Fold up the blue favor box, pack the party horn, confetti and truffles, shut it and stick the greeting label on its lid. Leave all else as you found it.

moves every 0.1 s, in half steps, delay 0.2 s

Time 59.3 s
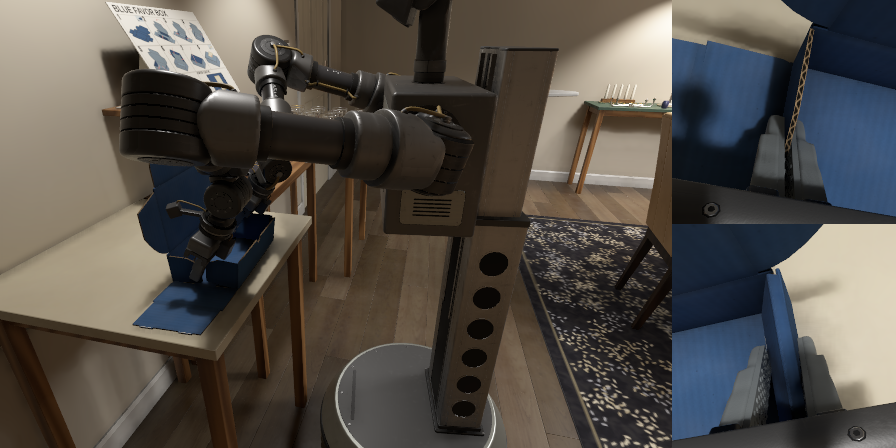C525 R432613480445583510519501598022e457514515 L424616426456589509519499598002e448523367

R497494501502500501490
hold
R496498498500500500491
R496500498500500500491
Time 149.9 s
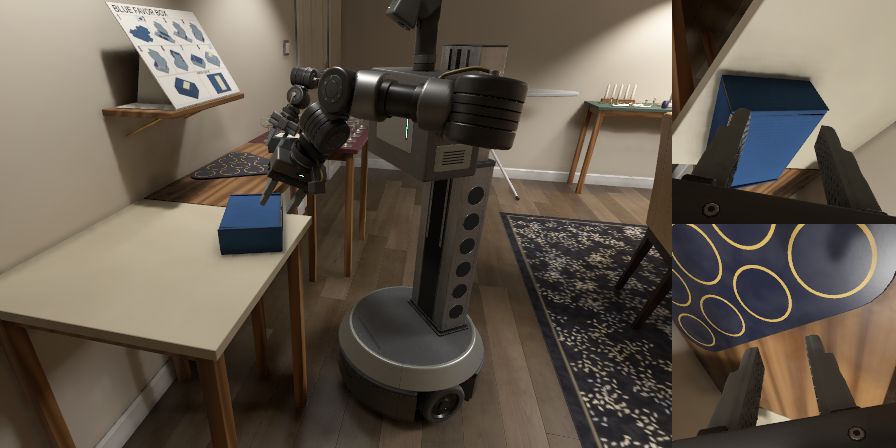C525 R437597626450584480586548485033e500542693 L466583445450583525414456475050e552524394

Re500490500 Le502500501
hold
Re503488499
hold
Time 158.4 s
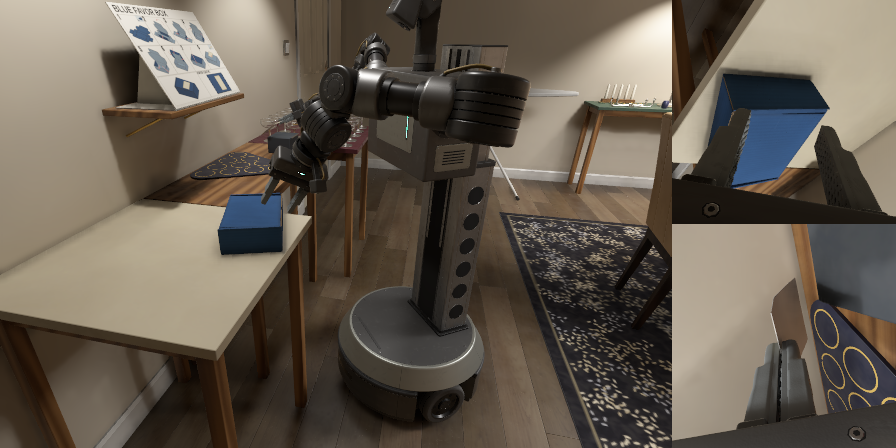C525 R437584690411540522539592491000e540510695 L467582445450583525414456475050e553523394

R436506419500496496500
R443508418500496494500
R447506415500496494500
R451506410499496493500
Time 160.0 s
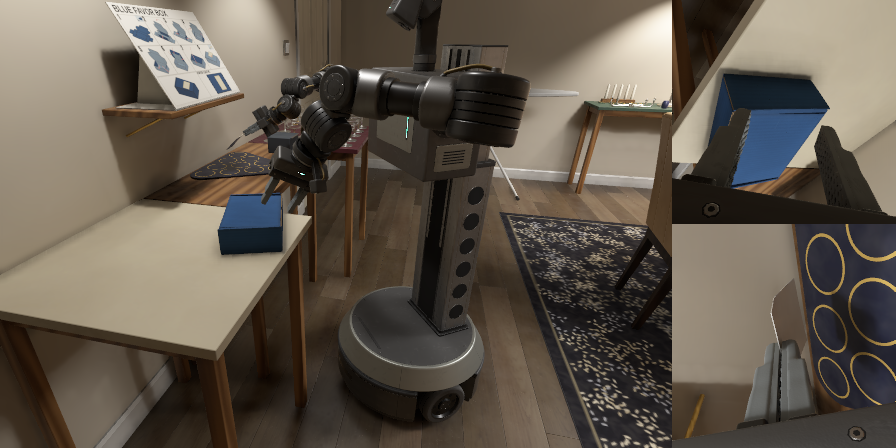C525 R409587644415550515549587494000e495541691 L467582445450583525414456475050e553523394

R490500463e446484469
R495498472e458466476
R495500472501498498500e464458476
R495502472e467458475
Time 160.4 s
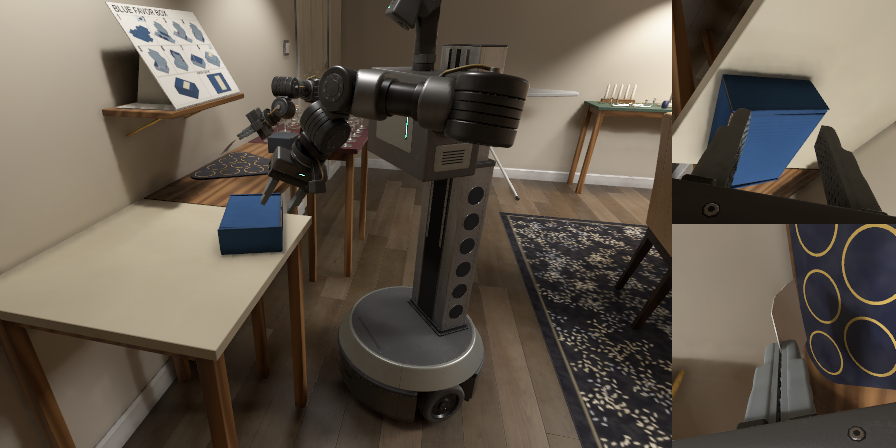C525 R405588633416552514552585494000e479549682 L467583445450583525414456475050e553523394

R495504470e465458470
R494502456500498496500e453442456
R493502445e443426439
R492502436500498496500e438428426
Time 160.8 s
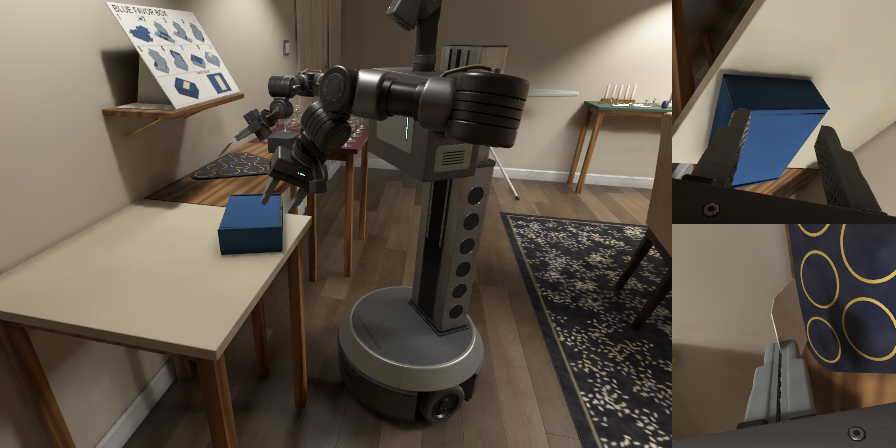C525 R404588627416553513552585495000e473541677 L467582445450583525414456475050e553523394

R494502422500496494500e433424407
R495504409499496491500e434420390
R496500401499496491500e438408368
R500500398499496491500e452408361
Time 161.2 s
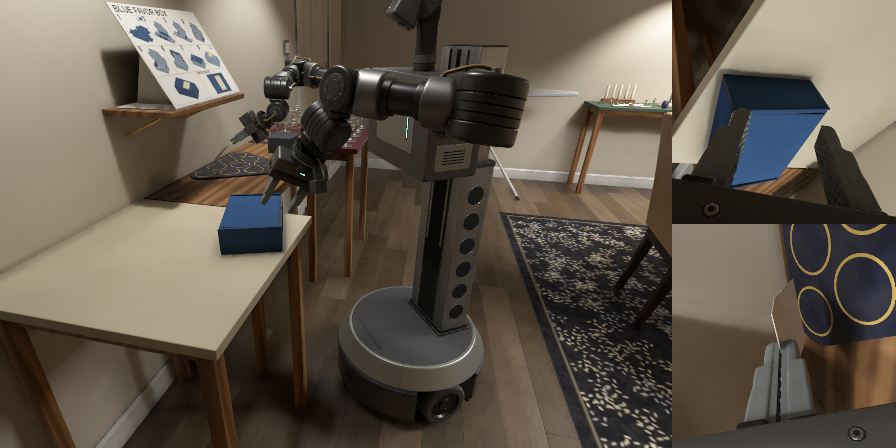C525 R403589615417555511555583495000e461528663 L467582445450583525414456475050e553523394

R504498398501496492500e465418362
R510500400499496491500e477438369
R512498399499494493500e487448377
R514496400499494493500e494462391
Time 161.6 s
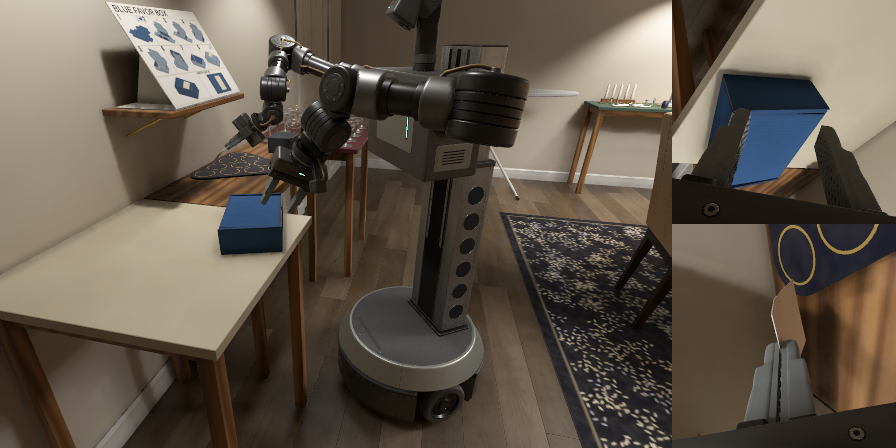C525 R402589595420560508560580497000e451510636 L467582445450583525414456475050e553523394

R517494399499494493500e496474401
R520496400499496491500e500482407
R524494402499494491500e511470401
R527494401499494491500e520468402
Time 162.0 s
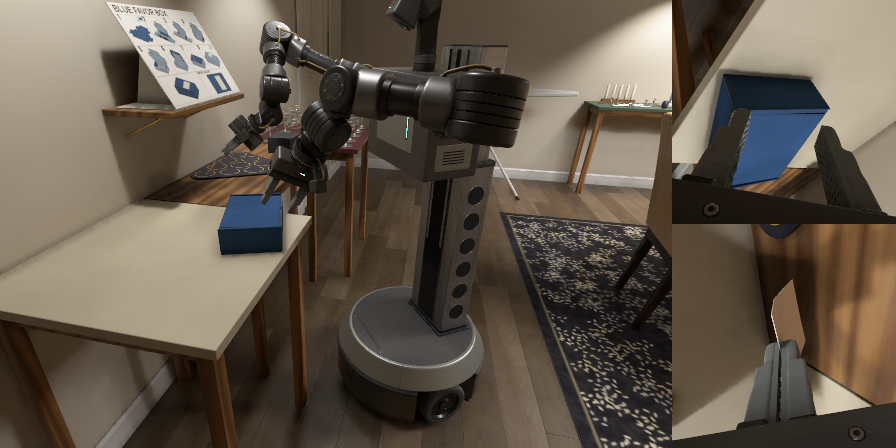C525 R405588575423563505563577499000e449502613 L467582445450583525414456475050e553523394

R528488401499494493500e521474409
R532490403499494493500e518488421
R533488405499494493500e520490426
R535488406499494493500
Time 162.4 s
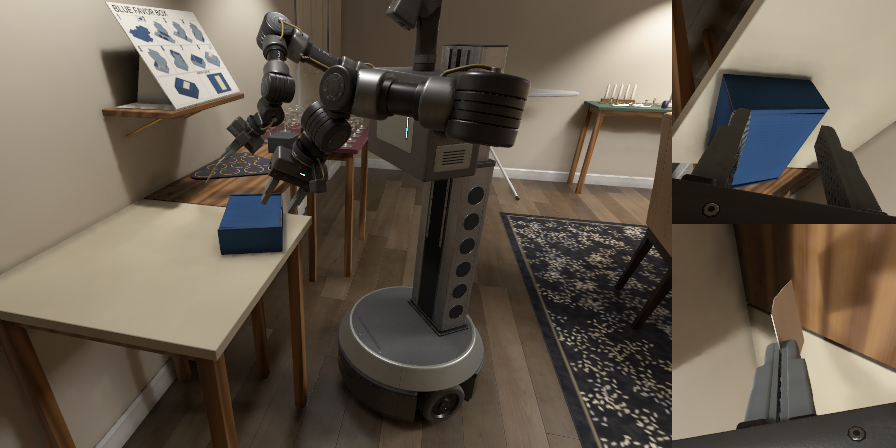C525 R410587555426568503568574501000e452497594 L467582445450583525414456475050e553523394

R539484408499496493500
R541484407499496493500e541476422
R545484408499494493500e548472422
R546482411499494493500e544480432
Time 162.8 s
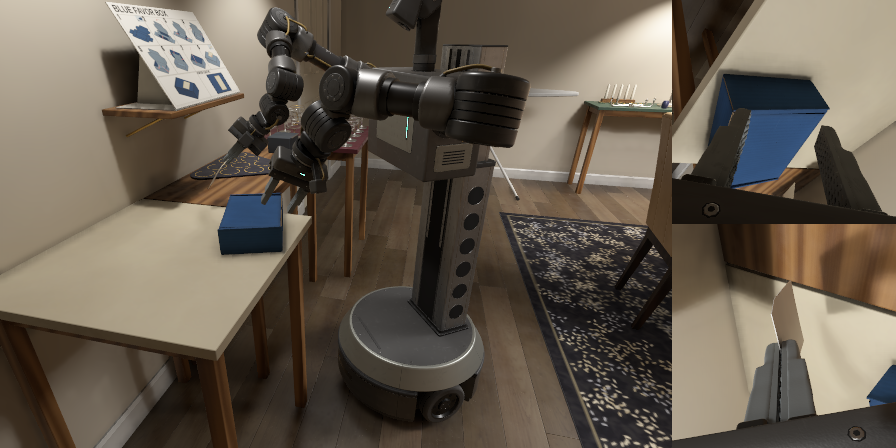C525 R417584536430571500571570503000e456495580 L467582445450583525414456475050e553523394

R548482412499494491500e538492440
R547482414499496493500
R551480415499494493500
R554478418499494493500
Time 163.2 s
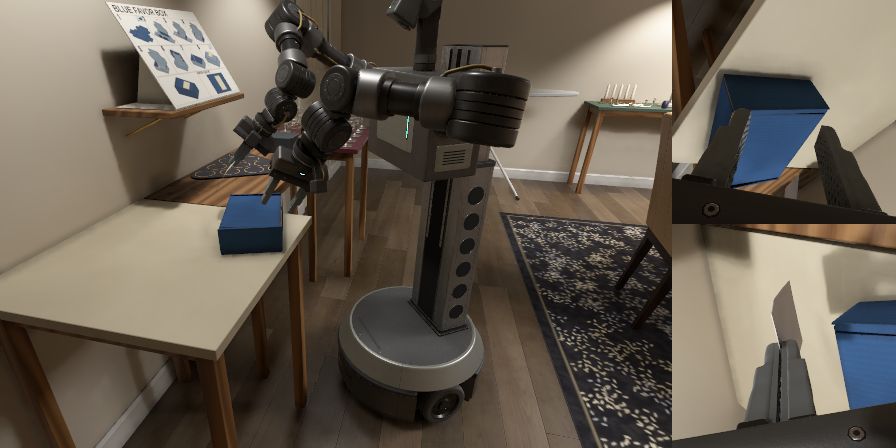C525 R427581518433575497574567505000e465491566 L467582445450583525414456475050e553523394

R556476417500494494500
R556478419500496494500
R538486445
R517492475e518496484
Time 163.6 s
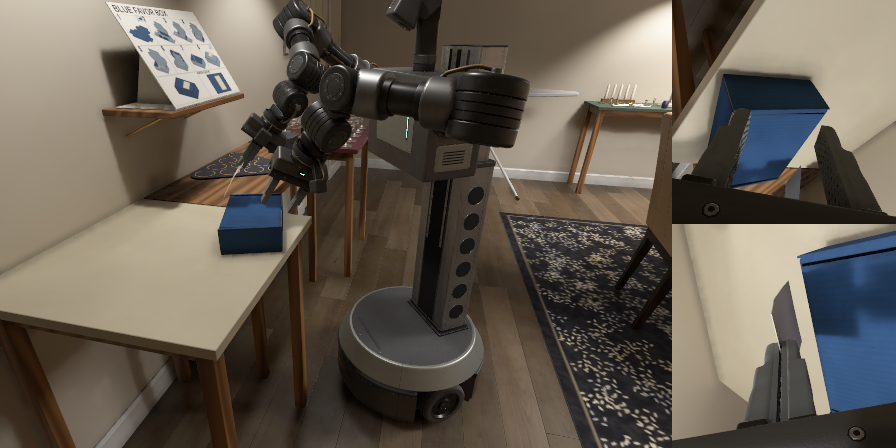C525 R437577501437578495577563507000e473490555 L467582445450583525414456475050e553523394

R502498496498500499500e505494498
hold
hold
R500522500
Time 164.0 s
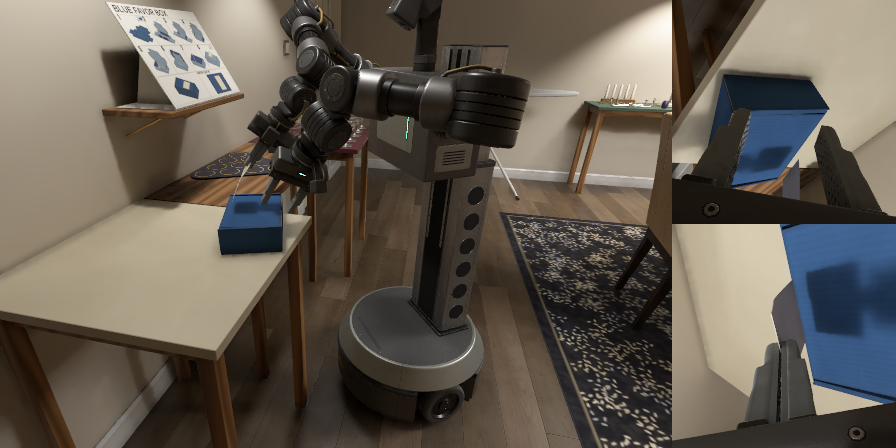C525 R442575494439579494578562508000e477490550 L467582445450583525414456475050e553523394

R502542501 L496502505501500498490
R512548503 L472510531498504488500
R523538503 L445520559499506478481
R528532505 L427526580497510471500
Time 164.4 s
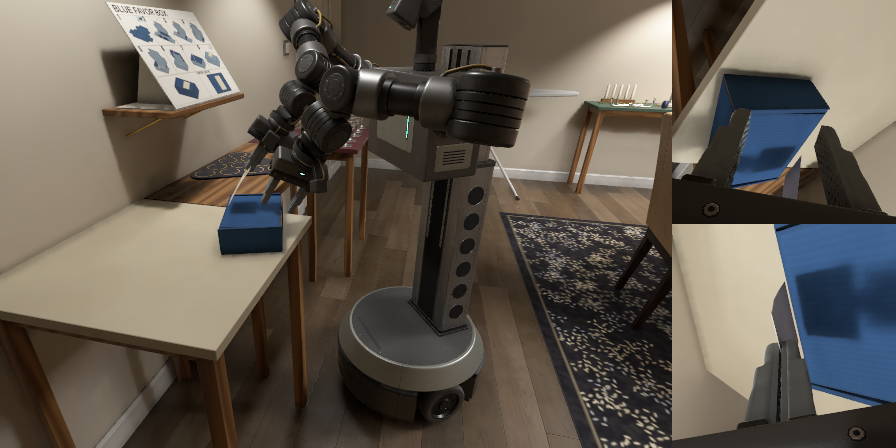C525 R442579494439579494579561508000e476492549 L467582445450583525414456475050e553523394

R530534506 L427528582498510469491
R531534504 L429526581497510471500e369480599
R530536502 L431526577497508471492e378484609
R523536501 L433524576496508472500e390490617
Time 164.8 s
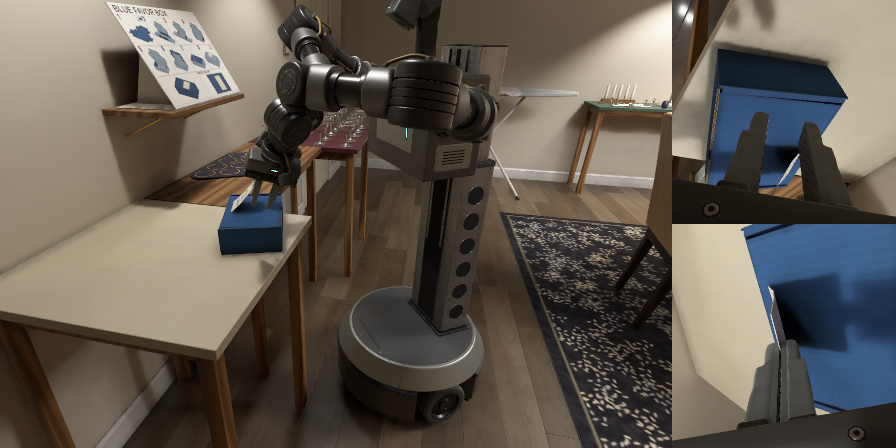C525 R447586495439579494579561508000e476496546 L454587458468591527406472481022e529520407

R520538504 L438524576497508475500e401496621
R514536504 L453524576493506480500e418500617
R512532503 L467522573491504485500
R509520499e495520491 L481522572487502490500
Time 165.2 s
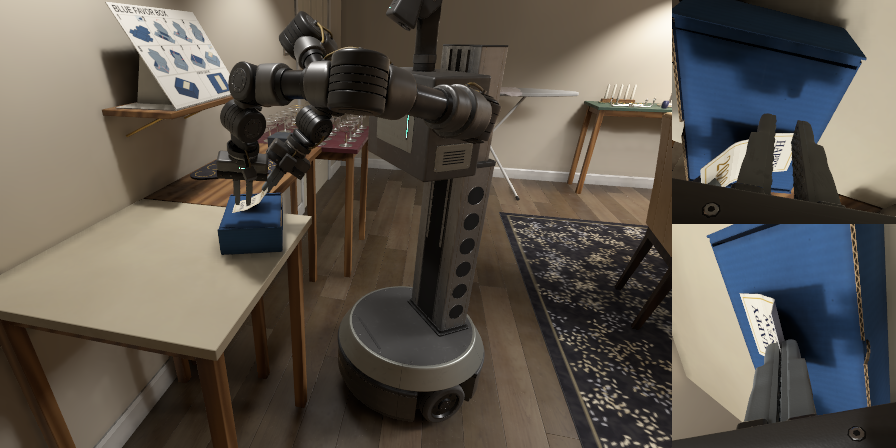C525 R452593495439579494579561508000e477500542 L441592473488596527401491487014e506518429

L486522570488500493497
L490528559490500494500
L493534547493500495500
R500500500 L497530529
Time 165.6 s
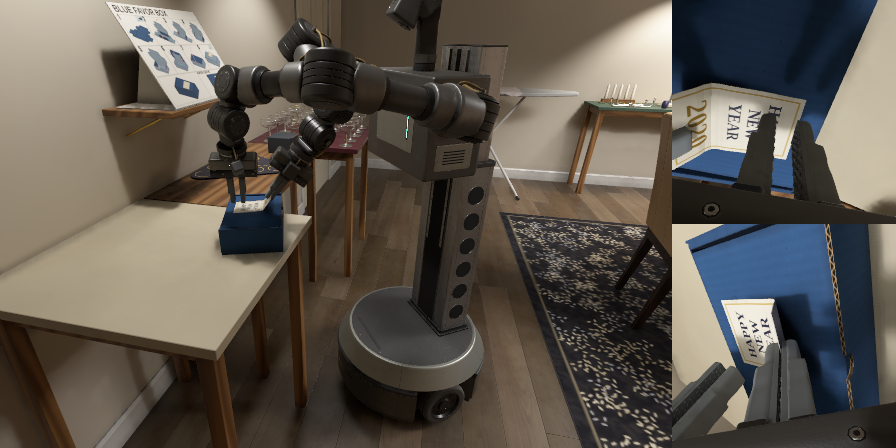C525 R454598495439579494579561508000e476504541 L436597488497598520401499489014e495518449

L500520511
L500514500
L500512500
L500512500499500508500
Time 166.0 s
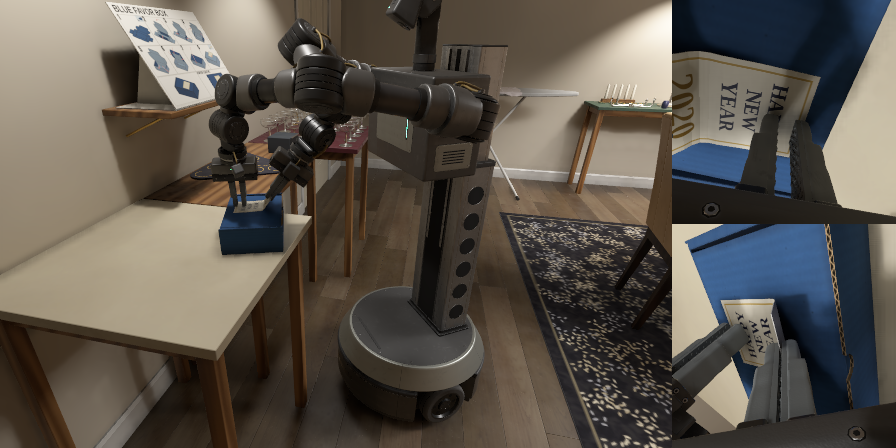C525 R454598496439579494579561508000e476504541 L435602494499599517401501489011e491522457

R500502500500500500514 L500512500498498514500
hold
L500512500500500504500
L500512500
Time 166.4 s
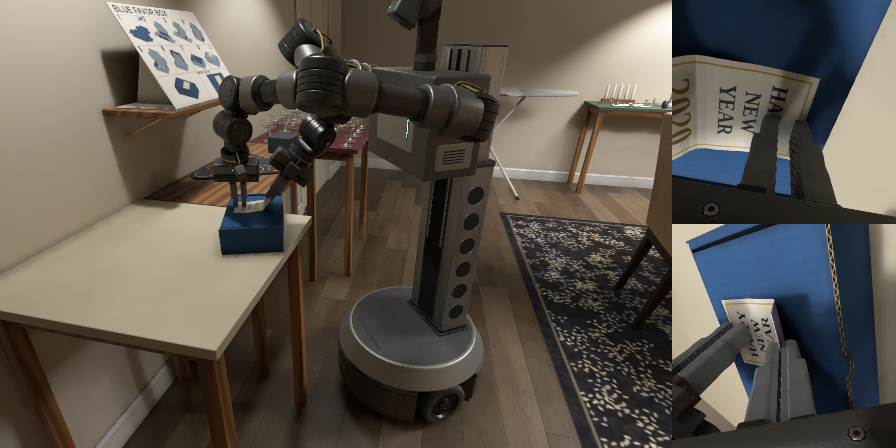C525 R454598496439579494578562508001e476504540 L435603494493598516401495489011e492522453

R500498500
R513496501
R527494503e503502497
R535494504e500510496
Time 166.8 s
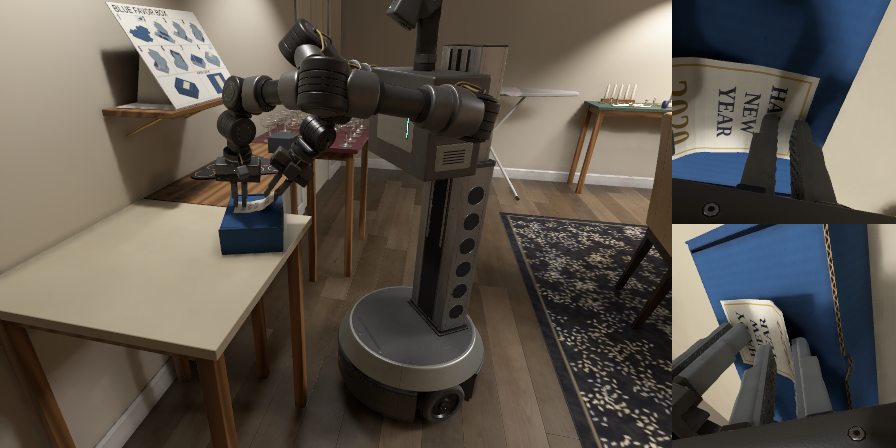C525 R454598496439579494578562508014e476504540 L435603494491598516401493489011e493522452

R533494503e500508496
R521494502
hold
hold
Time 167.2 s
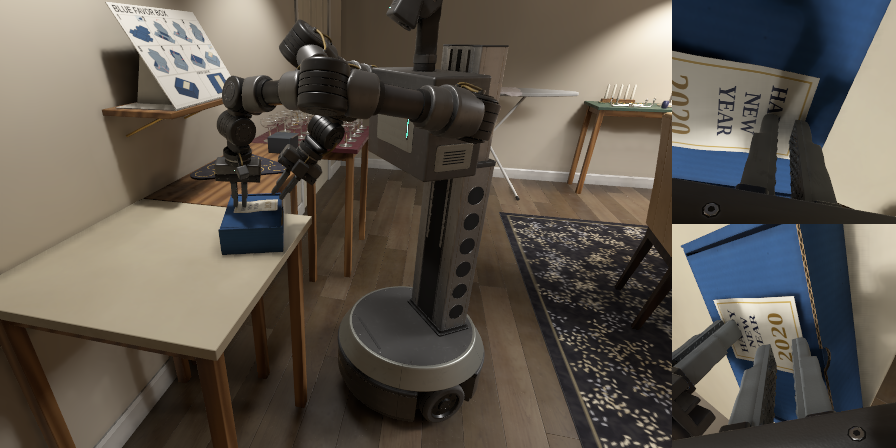C525 R460596496439579494578562508014e477505540 L435603494491598516401493489011e493522452

R498502499
hold
hold
hold
R496502498
